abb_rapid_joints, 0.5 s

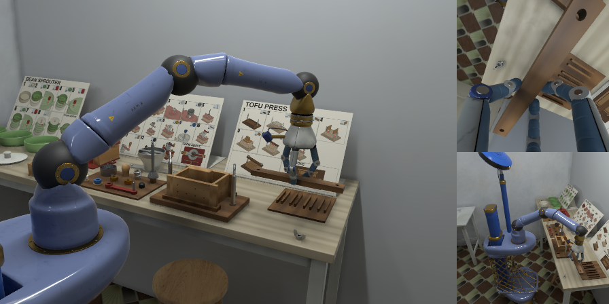R joints 22 50 -32 55 24 80 -55, 545 -352 989, 1 -1 -100, 99 13 1, 32, tips 0 -28 146, 17 13 144, -18 13 144. Torso joints 512. Base. Camera -423 -722 1363, 81 50 -29, 53 -84 4
MoveAbsJ [21.5,50.5,-32.0,54.9,24.5,79.5,-55.0], vmax, fine, tool0;
g_MoveTo 31.7;
Set_thumb [0.0,-28.1,146.2];
Set_index [17.0,13.1,143.7];
Set_middle [-17.6,12.9,143.9];
Set_torso [511.9];
Set_base [0.0,0.0,0.0];

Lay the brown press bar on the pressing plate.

MoveAbsJ [5.2,33.4,-36.7,71.2,19.6,81.1,-47.1], vmax, fine, tool0;
g_MoveTo 16.7;
Set_thumb [0.0,-16.9,142.2];
Set_index [12.5,7.1,141.0];
Set_middle [-13.1,7.0,141.2];
Set_torso [510.6];
